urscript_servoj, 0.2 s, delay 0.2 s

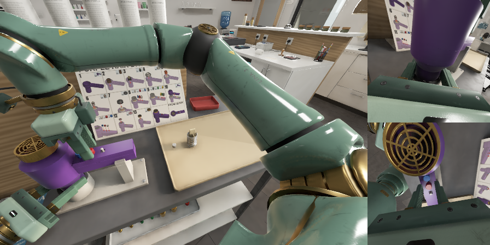R joints 126 15 -94 90 -105 112 -31, 500 -25 162, -1 0 -100, 93 -36 -1, 30. L joints 43 41 -43 115 102 -29 144, 532 43 66, 40 -91 -8, -92 -40 0, 53. Torso joints 206. Base. Head -42 39. Camera 191 -57 410, 58 -52 -62, -67 -75 0
servoj([2.1927, 0.2619, -1.6435, 1.5679, -1.8404, 1.9543, -0.5428]) # right
rq_move(186) # right
servoj([0.7454, 0.7235, -0.7436, 1.9993, 1.7773, -0.5029, 2.5200]) # left
rq_move(132) # left
set_torso([0.206])
set_base([0.000, 0.000, 0.0000])
set_head([-0.7295, 0.6746])

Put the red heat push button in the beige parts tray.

servoj([2.1845, 0.2670, -1.6429, 1.5775, -1.8453, 1.9434, -0.5328]) # right
servoj([0.7467, 0.7246, -0.7436, 1.9957, 1.7903, -0.5138, 2.5116]) # left
rq_move(153) # left
set_base([0.000, 0.000, 0.0005])
set_head([-0.7275, 0.6746])
